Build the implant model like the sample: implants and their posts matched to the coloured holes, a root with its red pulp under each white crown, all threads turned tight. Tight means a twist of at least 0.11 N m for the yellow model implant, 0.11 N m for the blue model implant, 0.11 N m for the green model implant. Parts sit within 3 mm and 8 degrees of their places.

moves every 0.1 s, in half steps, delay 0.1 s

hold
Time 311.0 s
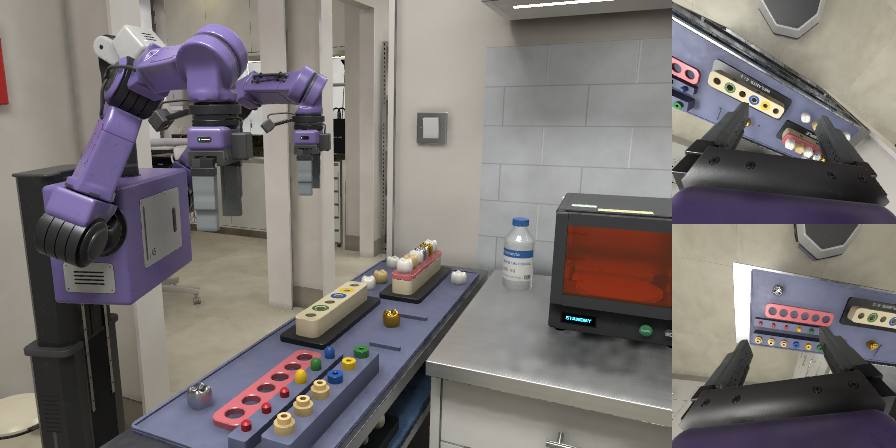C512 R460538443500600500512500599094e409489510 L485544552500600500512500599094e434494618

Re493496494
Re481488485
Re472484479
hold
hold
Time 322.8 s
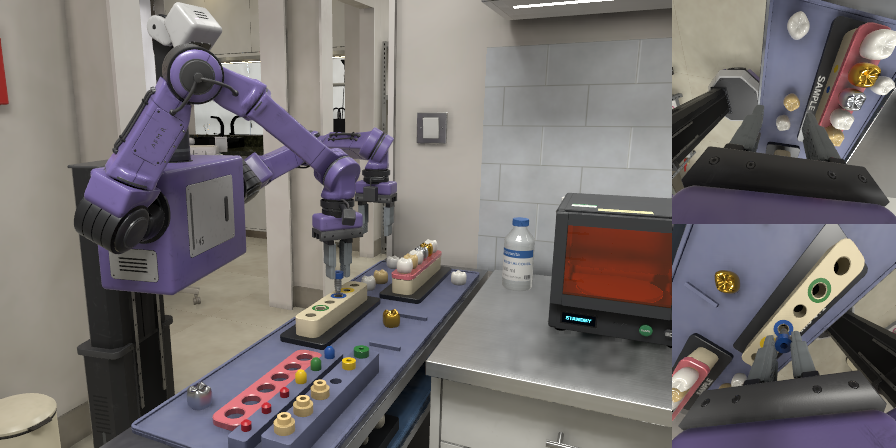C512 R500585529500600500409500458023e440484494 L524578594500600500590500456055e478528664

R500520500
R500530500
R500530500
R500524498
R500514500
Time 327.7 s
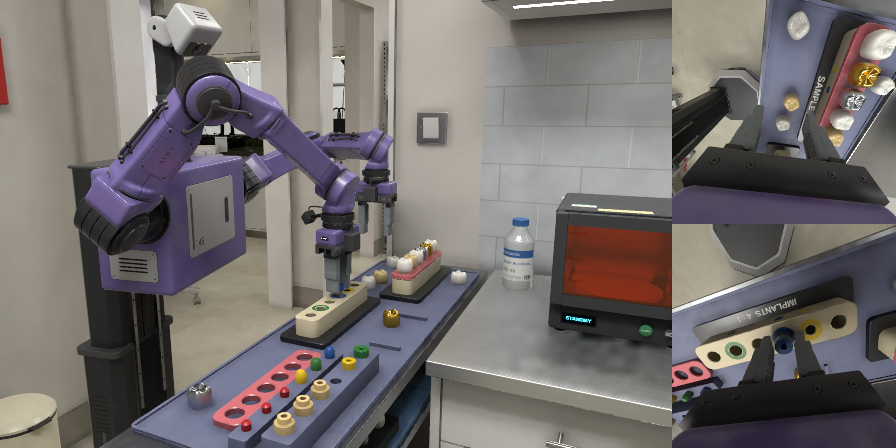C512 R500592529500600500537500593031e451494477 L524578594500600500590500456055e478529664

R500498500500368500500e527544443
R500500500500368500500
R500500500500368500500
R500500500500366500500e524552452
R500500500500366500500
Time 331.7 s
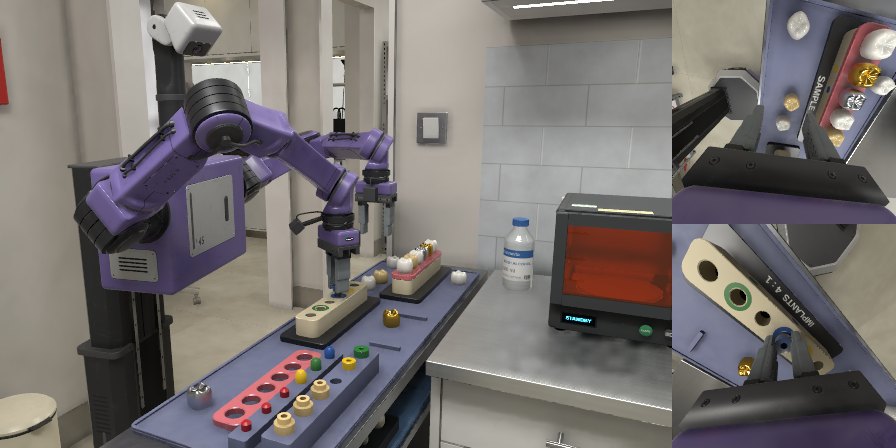C512 R501593529500600500461500592023e455500469 L524578594500600500590500456055e478528664

R498502500500640500500e475458560
R500502500500638500500
R500502500500638500500
R500502500500638500500e471468569
R500502500498638500500
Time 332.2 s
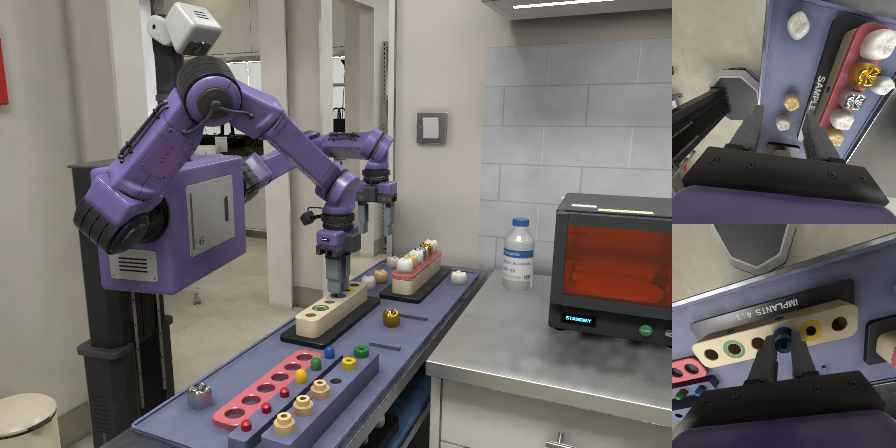C512 R501593529500600501560500580023e449491482 L524578594500600500590500456055e478528664

R500502500498638500500
R500502500500638500500e470484571
R500502500500638500500
R500502500500638500500e473494567
R500502500500632500500e482496549
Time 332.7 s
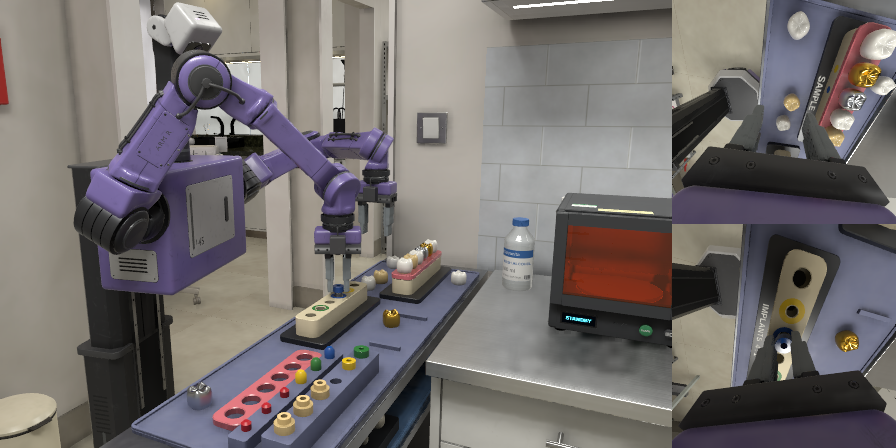C512 R500593529500600501598500478023e441486501 L524578594500600500590500456055e478529664

R500500500500592500500
R500500500500548502500
hold
hold
R500500500500500500500
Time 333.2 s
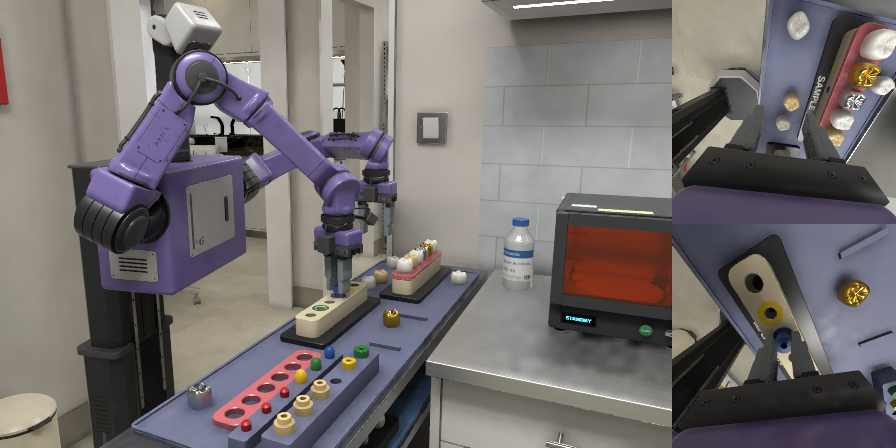C512 R500593529500600500574500433023e440486504 L524578594500600500590500456055e478528664

hold
hold
R500500500500456500510e511502474
R500500500500412500508
R500500500500380500500
R500500498500372500500e529510433
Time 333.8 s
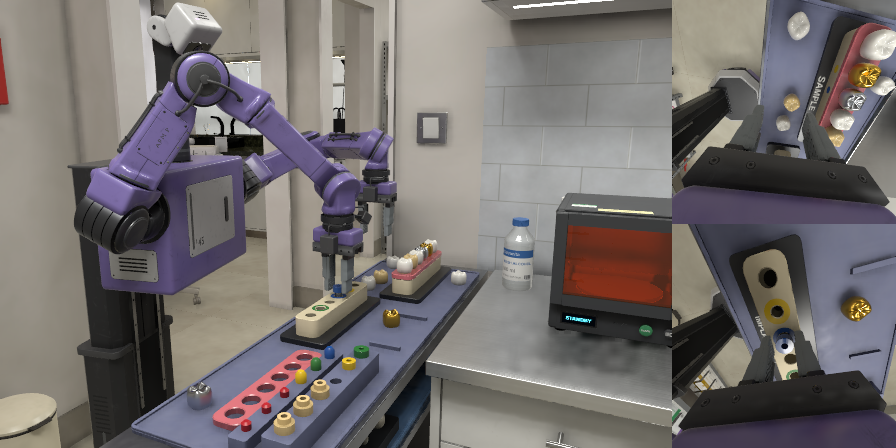C512 R500593529500600500591500458031e441486501 L524578594500600500590500456055e478529664

R500500500500370500500
R500500500500370500500
R500500500500370500500e529524433
R500500500500372500500
R500500500500372500500e529534431
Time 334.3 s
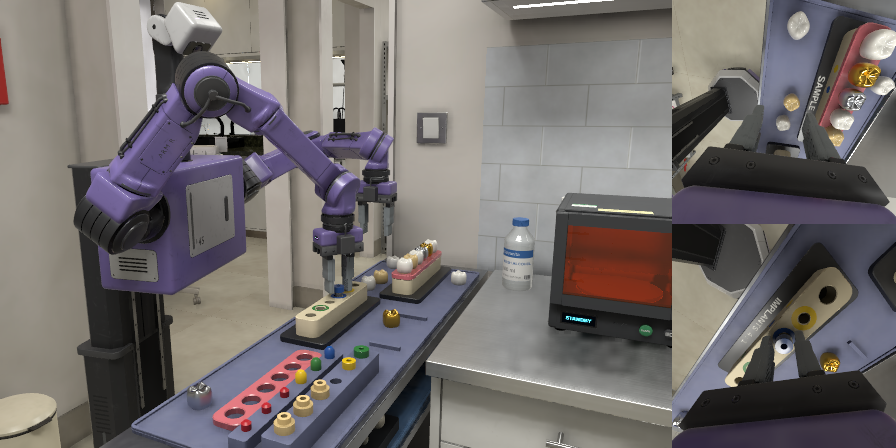C512 R500593529500600500580500560031e448490484 L524578594500600500590500456055e478528664

R500500500500372500500
R500500500500370500500
R500500500500370500500e527544443
R500500500500370500500
R500500498500372500500
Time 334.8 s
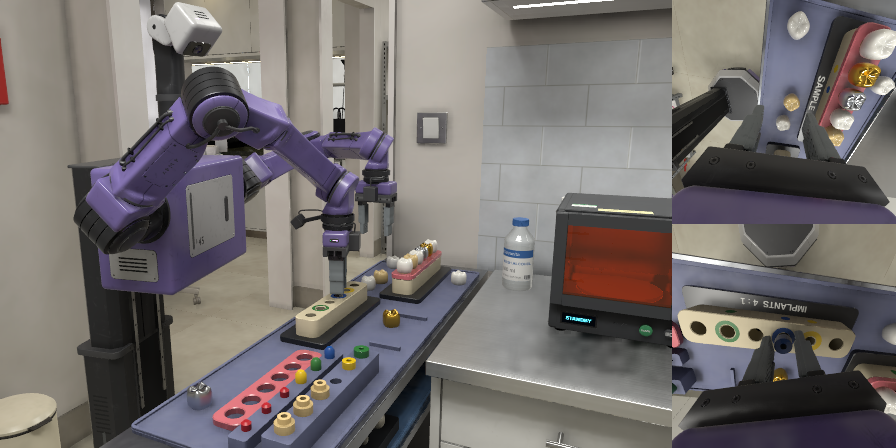C512 R500593529500600500495500600031e454499471 L524578594500600500590500456055e478528664

R500500498500372500500e522552452
R498500500500372500500
R498500500500370500500
R500500500500370500500e519554466
R500500500500370500500
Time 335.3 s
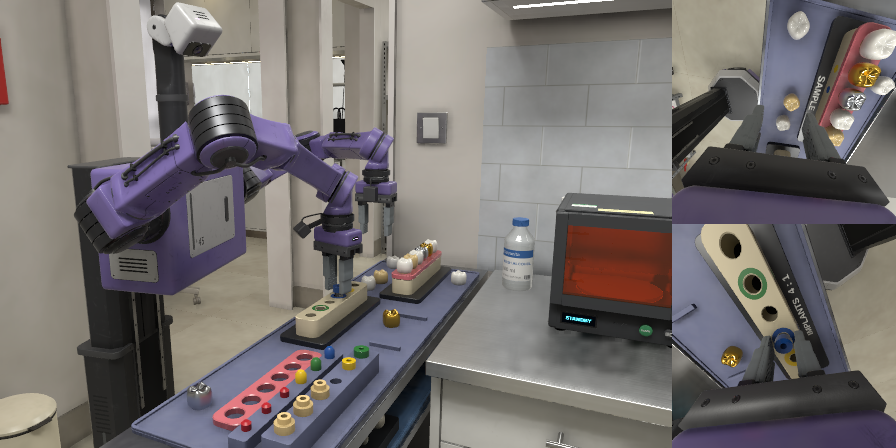C512 R500593529500600500420500560031e458508463 L524578594500600500590500456055e478529664

R500500500500370500500e518558469
R500500500500370500500
R500502500500370500500e514556477
R500500500500372500500
R500500500500372500500e511554482
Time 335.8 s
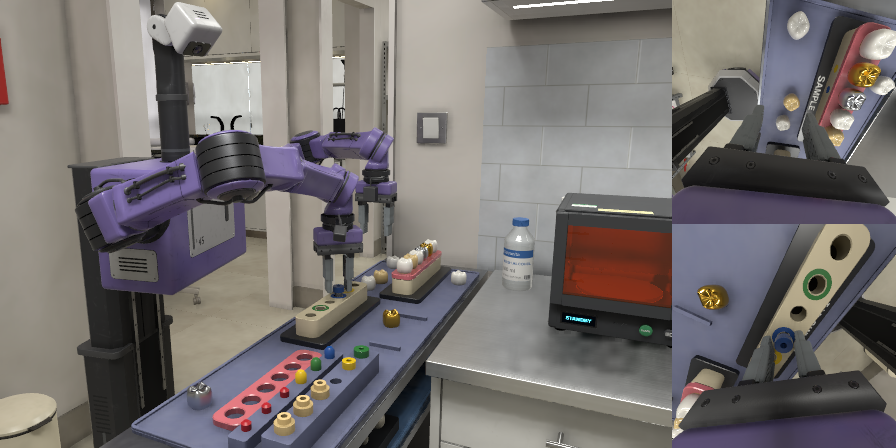C512 R500593529500600500406500467031e461519457 L524578594500600500590500456055e478528664

R500500500500370500500
R500500500500370500500e510558486
R500500500500370500500
R500500500500370500500
R500500500500370500500e506550493
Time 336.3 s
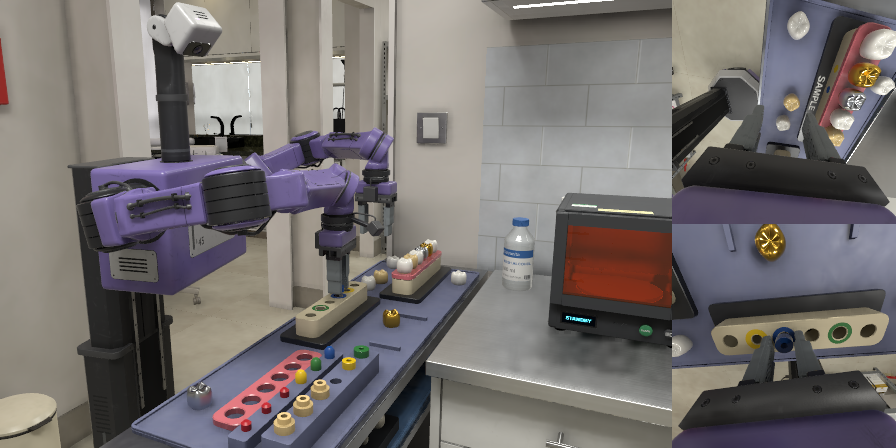C512 R500593529500600500474500403031e463531454 L524578594500600500590500456055e478528664

R500500500500378500500
R500500500500414500500
hold
R498500500500486500500
hold
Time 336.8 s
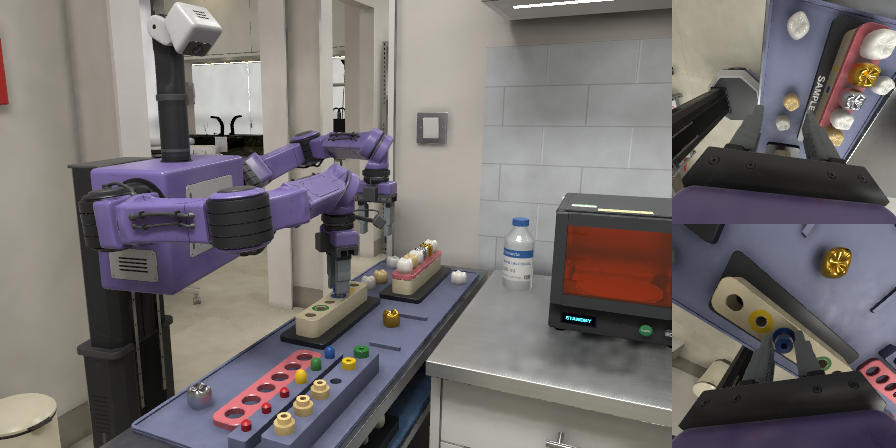C512 R501593529500600500540500408031e464539454 L524578594500600500590500456055e478528664

hold
R500502500500546500469e498488500
R500502500500592500500
R500500502500628500500e495452505
R500500500500638500500
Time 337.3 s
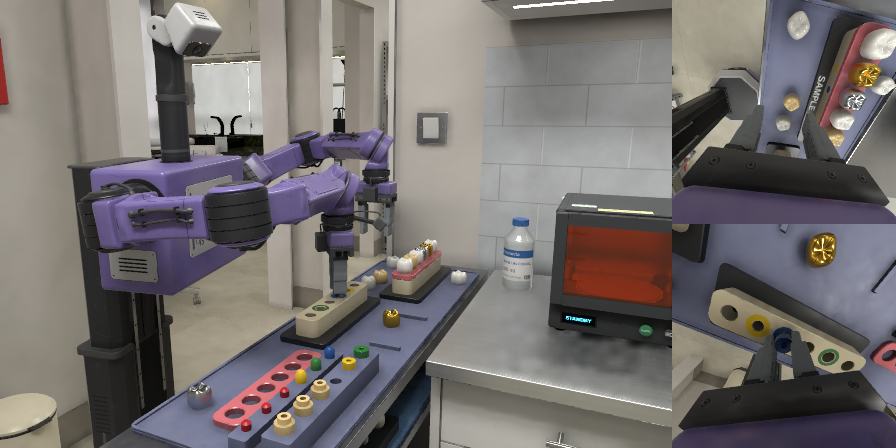C512 R500593529500600500510500400023e464537454 L524578594500600500590500456055e478529664

R500500500500640500500e492450506
R500500500500640500500
R500502500500638500500e491448512
R500502500500638500500
R500502500498638500500e489446520
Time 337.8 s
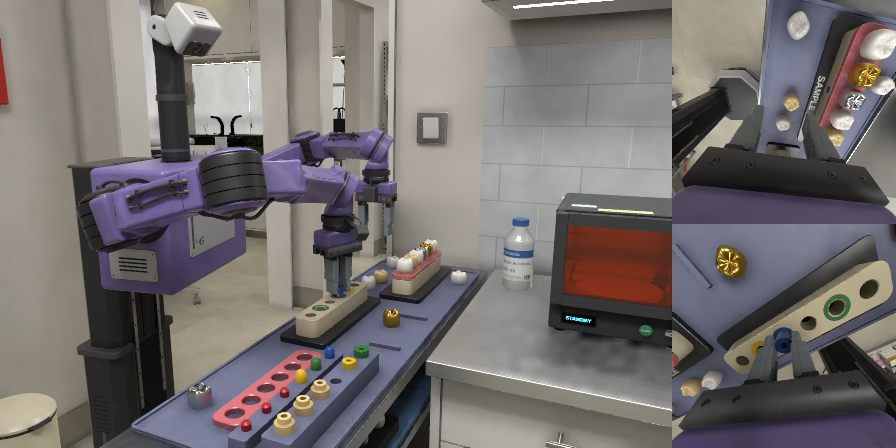C512 R500593529500600500413500450023e462523456 L524578594500600500590500456055e478528664

R500502500498640500500
R500502500500640500500e486448523
R500502500500640500500
R498502500500638500500e484448531
R498502500500638500500
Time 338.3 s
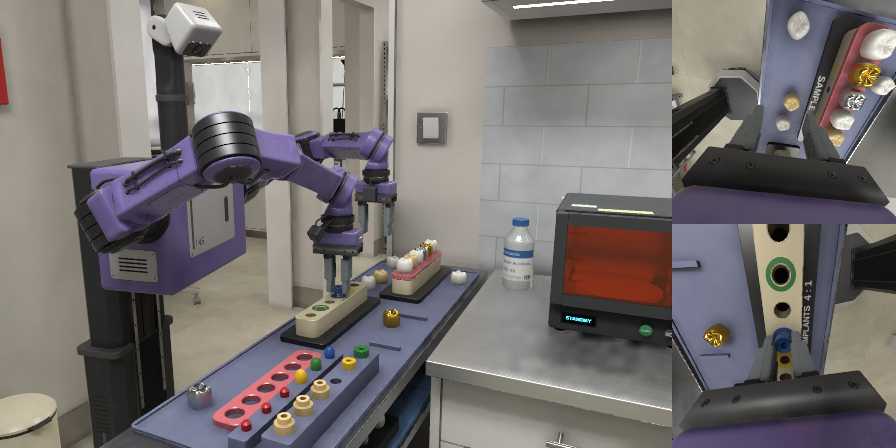C512 R501593529500600500409500541023e460513460 L524578594500600500590500456055e478529664

R498502500500638500500e482448539
R498502500500638502500
R498502500500638502500e480450547
R498502500500640500500
R498502500500640500500e474454555
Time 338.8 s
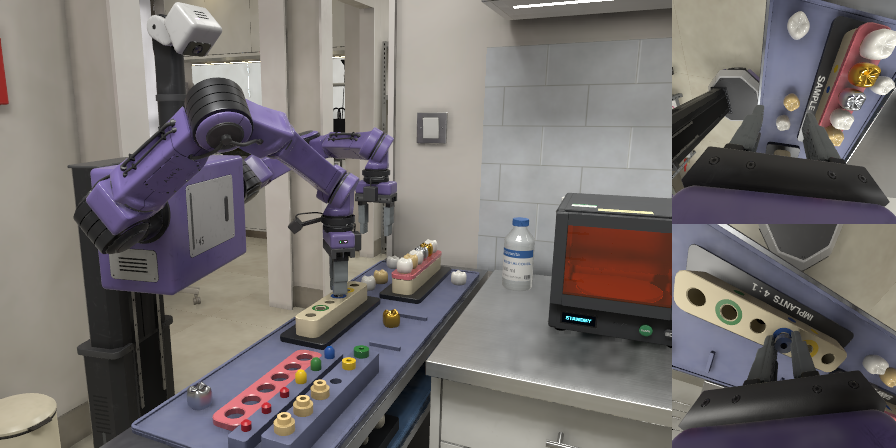C512 R501594529500600500500500600023e454499471 L524578594500600500590500456055e478528664

R498502501500638500500
R498502501500638500500e474462562
R498502501500638500500
R498502501500638500500
R498502501500638500500e471472569
